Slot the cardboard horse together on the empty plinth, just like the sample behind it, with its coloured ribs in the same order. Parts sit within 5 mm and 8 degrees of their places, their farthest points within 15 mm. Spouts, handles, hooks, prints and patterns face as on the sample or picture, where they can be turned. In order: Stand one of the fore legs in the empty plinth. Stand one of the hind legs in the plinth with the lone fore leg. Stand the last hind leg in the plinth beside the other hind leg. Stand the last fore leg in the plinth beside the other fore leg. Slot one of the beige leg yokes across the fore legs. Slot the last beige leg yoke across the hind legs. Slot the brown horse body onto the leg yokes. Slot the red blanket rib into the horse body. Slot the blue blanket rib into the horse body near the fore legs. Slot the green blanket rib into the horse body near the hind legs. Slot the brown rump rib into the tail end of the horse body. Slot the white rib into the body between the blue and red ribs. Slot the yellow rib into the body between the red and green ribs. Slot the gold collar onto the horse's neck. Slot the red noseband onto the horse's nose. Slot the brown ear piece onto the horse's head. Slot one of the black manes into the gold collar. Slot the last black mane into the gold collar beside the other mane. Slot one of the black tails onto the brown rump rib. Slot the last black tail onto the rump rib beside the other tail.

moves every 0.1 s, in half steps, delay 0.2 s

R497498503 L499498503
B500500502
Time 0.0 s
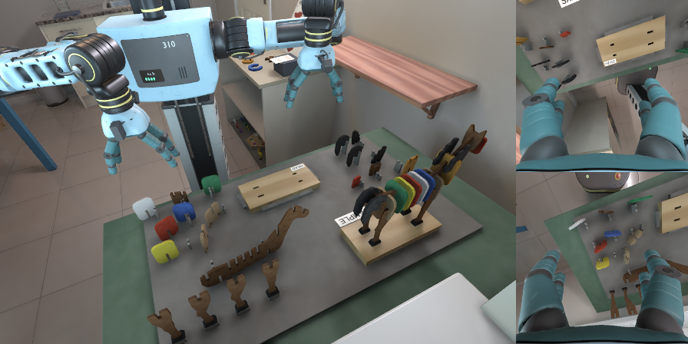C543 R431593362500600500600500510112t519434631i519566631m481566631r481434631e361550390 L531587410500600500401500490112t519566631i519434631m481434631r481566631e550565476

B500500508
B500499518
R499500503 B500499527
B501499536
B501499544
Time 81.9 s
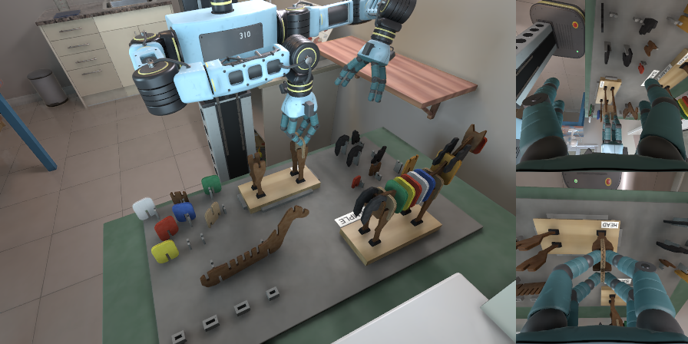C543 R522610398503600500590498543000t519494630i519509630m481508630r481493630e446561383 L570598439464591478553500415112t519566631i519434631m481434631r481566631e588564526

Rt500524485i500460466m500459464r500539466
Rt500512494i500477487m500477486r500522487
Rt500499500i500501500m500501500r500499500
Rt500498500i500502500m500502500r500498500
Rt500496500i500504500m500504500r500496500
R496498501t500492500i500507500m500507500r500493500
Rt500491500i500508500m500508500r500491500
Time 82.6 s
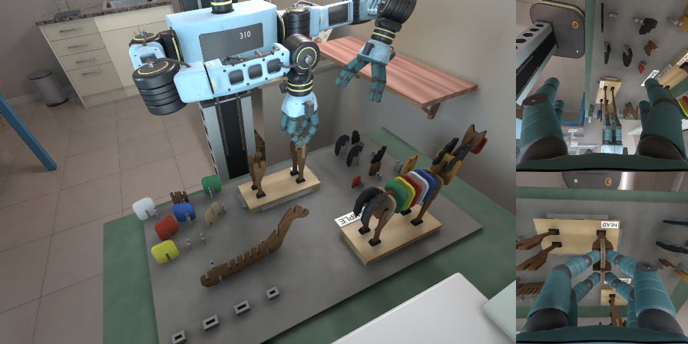C543 R522609398503600500590498543004t519492630i519511630m481510631r481491631e446561383 L570598439464591478553500415112t519566631i519434631m481434631r481566631e588564526

Rt500494500i500504500m500505500r500494500
hold
Rt500500501
Rt500500501i500499501
hold
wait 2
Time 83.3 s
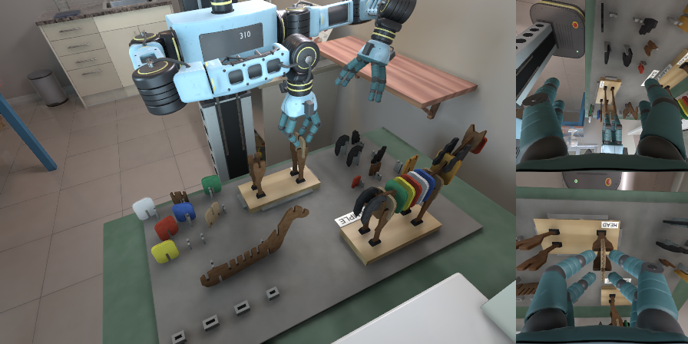C543 R522609398503600500590498543018t519483631i519517631m481517631r481483631e445561383 L570598439464591478553500415112t519566631i519434631m481434631r481566631e588564526

R496482501t500499500i500501500m500501501r500499501
R494464500
R478438491500508500500
R459426480500516500500
R428438463501530502500
R403464450501540502500e410482477
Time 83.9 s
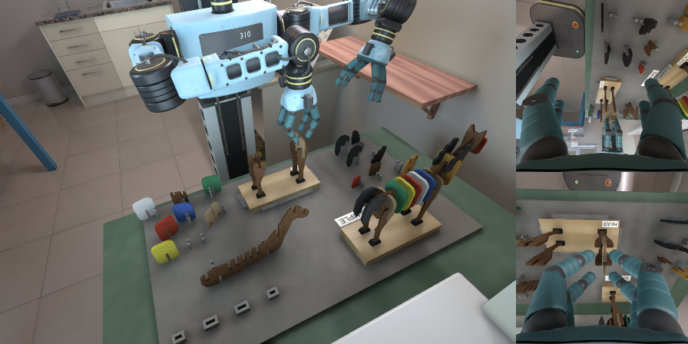C543 R521603397503600500591498541019t519482631i519518631m481518632r481482632e445559383 L570598439464591478553500415112t519566631i519434631m481434631r481566631e588564526

R385498440501548502500
R377520436501550502500
R375534434501552502500
R375542434501552504500
R375546434501552504500
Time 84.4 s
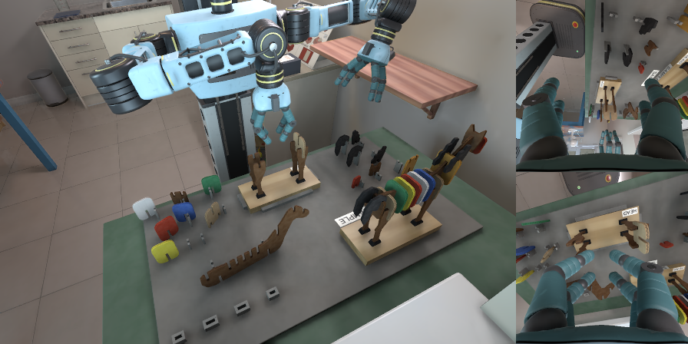C543 R502599387503600499599498515020t519482631i519518631m481518632r481482632e428557379 L570598439464591478553500415112t519566631i519434631m481434631r481566631e588564526

R375548434501552504500
R377550436503552501500
R377556436501552502500e387522529
R383568440501550502500e400524536
R393584445501546502500e417526534
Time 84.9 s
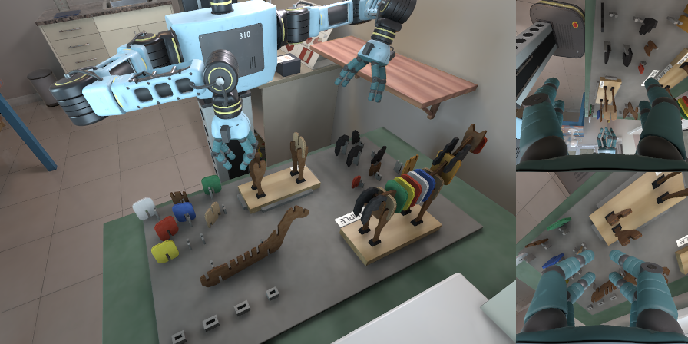C543 R479608374501600500598499480020t519482631i519518631m481518632r481482632e404562379 L570598439464591478553500415112t519566631i519434631m481434631r481566631e588564526

R416596457501536502500e436532530
R439602470501526502500e459532522 Le499502498
R463590483e479528513
R481570494e491518505
R493542498e499514503
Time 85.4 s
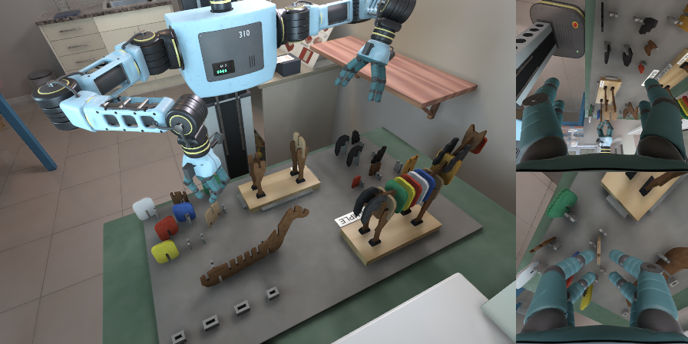C543 R461625364501600501589500455020t519482631i519518631m481518632r481482632e388568385 L570598439464591478553500415112t519566631i519434631m481434631r481566631e588563526

Re500508500
hold
hold
hold
hold
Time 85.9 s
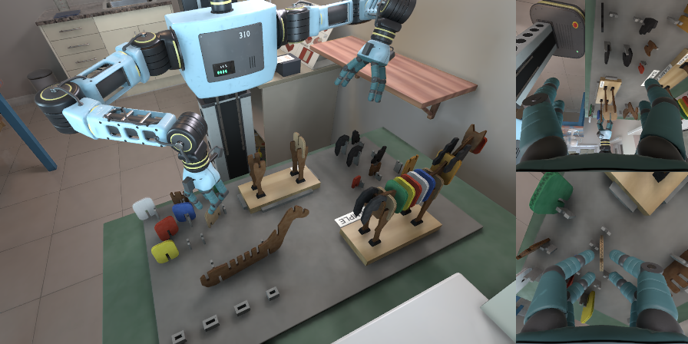C543 R460633363500600500589500454020t519482631i519518631m481518632r481482632e387571386 L570598439464591478553500415112t519566631i519434631m481434631r481566631e588564526

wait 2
R499508503
R499518503
R497528503
R497532503
R497528503497500499500
R499520503
